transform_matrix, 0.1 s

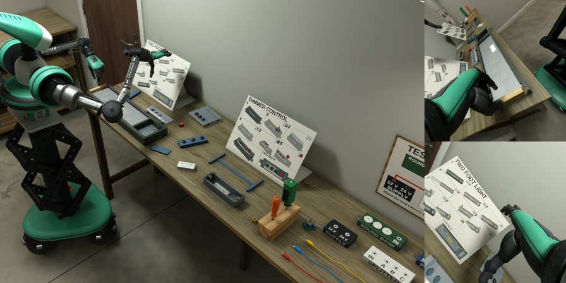R 596 -280 1163, 35 -3 -94, 88 35 32, 96, tips 15 -36 106, 21 129 107, 4 130 108, -13 131 104, -30 123 86. L 401 109 995, 0 0 -100, -2 100 0, 17, tips 15 -24 124, 15 -69 126, 7 -44 74, -10 -40 63, -22 -39 59. Base. Camera -542 -1937 2232, 53 57 -62, 74 -67 2
right matrix: -0.315 0.883 0.347 0.596 0.938 0.346 -0.029 -0.280 -0.146 0.316 -0.937 1.163; gripper: 0.096; thumb: 0.015 -0.036 0.106; index: 0.021 0.129 0.107; middle: 0.004 0.130 0.108; ring: -0.013 0.131 0.104; little: -0.030 0.123 0.086
left matrix: -1.000 -0.016 -0.002 0.401 -0.016 1.000 0.000 0.109 0.002 0.000 -1.000 0.995; gripper: 0.017; thumb: 0.015 -0.024 0.124; index: 0.015 -0.069 0.126; middle: 0.007 -0.044 0.074; ring: -0.010 -0.040 0.063; little: -0.022 -0.039 0.059
base: 0.000 0.000 0.000

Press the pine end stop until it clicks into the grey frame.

right thumb: 0.016 -0.036 0.106; ring: -0.013 0.130 0.105; little: -0.031 0.125 0.083
left matrix: -1.000 -0.017 -0.002 0.401 -0.017 1.000 0.000 0.109 0.002 0.000 -1.000 0.994; thumb: 0.015 -0.025 0.124; index: 0.015 -0.069 0.125; ring: -0.010 -0.041 0.065; little: -0.021 -0.039 0.059
